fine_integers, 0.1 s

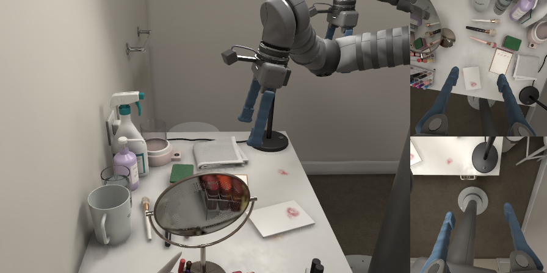R 340 0 303, 0 0 -100, 45 -89 0, 124. L 531 455 266, 21 4 -98, 35 -94 3, 99. Camera 431 1202 637, 24 -85 -47, -96 -27 0
34022,-19,30266,-30573,-7227,8,12400,53065,45512,26632,-30705,-5556,-3298,9915

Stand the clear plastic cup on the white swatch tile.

34020,-16,30264,-30565,-7225,9,12400,58717,41259,24295,-30725,-4598,-5082,9912
